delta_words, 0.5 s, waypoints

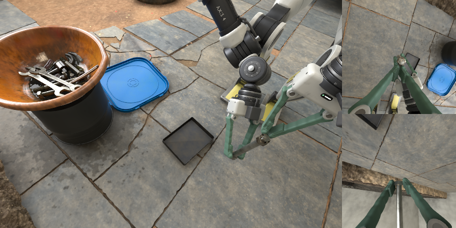R 236 490 190, -14 67 -73, 98 21 0, 23. L 267 347 196, -21 98 -7, -84 -14 53, 0. Camera 747, 7 83 55, 100 -8 0

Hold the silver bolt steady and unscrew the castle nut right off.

R up 1 tipaway 0 close 23 L right 0
